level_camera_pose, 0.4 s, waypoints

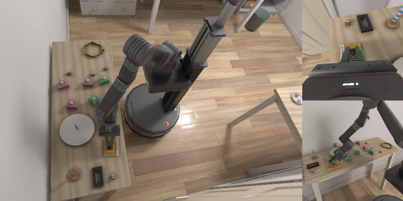R -28 1103 252, 7 65 -76, -100 0 -9, 18. Base. Camera 1145, 16 88 45, 98 -18 0
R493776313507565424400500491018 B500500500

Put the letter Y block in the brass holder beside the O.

R493777313507565424400500491000
